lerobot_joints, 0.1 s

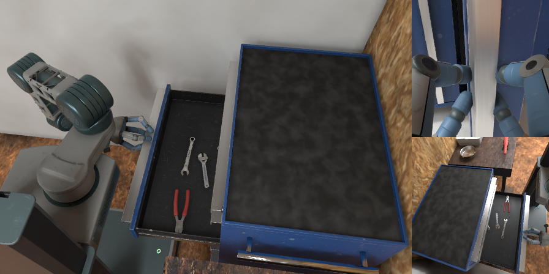R joints 13 -74 92 105 44 49 2, 369 -124 732, -1 -97 -23, 71 16 -69, 30, tips 0 -24 154, 25 0 155, 0 25 155, -24 0 154. Torso joints 590. Camera -330 -441 1819, 55 8 -83, 13 -99 -1
{"j1.pos": 12.9, "j2.pos": -74.5, "j3.pos": 91.8, "j4.pos": 105.4, "j5.pos": 43.9, "j6.pos": 48.6, "j7.pos": 2.1, "grip.pos": 19, "thumb_x.pos": 0.0, "thumb_y.pos": -23.9, "thumb_z.pos": 154.2, "index_x.pos": 24.7, "index_y.pos": 0.0, "index_z.pos": 155.3, "middle_x.pos": 0.0, "middle_y.pos": 24.8, "middle_z.pos": 155.1, "ring_x.pos": -23.8, "ring_y.pos": 0.0, "ring_z.pos": 154.1, "t1.pos": 590.0}

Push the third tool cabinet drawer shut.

{"j1.pos": 18.8, "j2.pos": -74.5, "j3.pos": 91.1, "j4.pos": 110.8, "j5.pos": 44.8, "j6.pos": 40.1, "j7.pos": 2.4, "grip.pos": 9, "thumb_x.pos": 0.0, "thumb_y.pos": -3.5, "thumb_z.pos": 143.7, "index_x.pos": -10.1, "index_y.pos": 0.0, "index_z.pos": 132.9, "middle_x.pos": 0.0, "middle_y.pos": -8.8, "middle_z.pos": 133.5, "ring_x.pos": 8.4, "ring_y.pos": 0.0, "ring_z.pos": 133.8, "t1.pos": 590.2}
